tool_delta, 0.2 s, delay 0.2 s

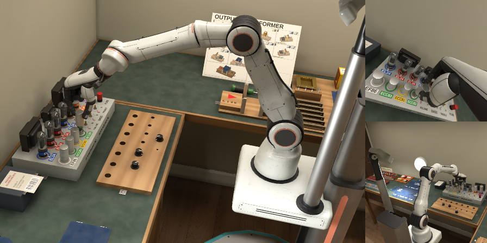R -283 1000 1407, -3 100 0, -94 -3 34, 11, tips 21 43 177, 22 87 178, 9 64 89, -14 60 80, -31 59 72. Base. Camera 1152, 5 58 81, 100 -9 0

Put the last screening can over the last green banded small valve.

R500499529500500500489t502523493i503479493m500499500r500500500l501500500 B500500500
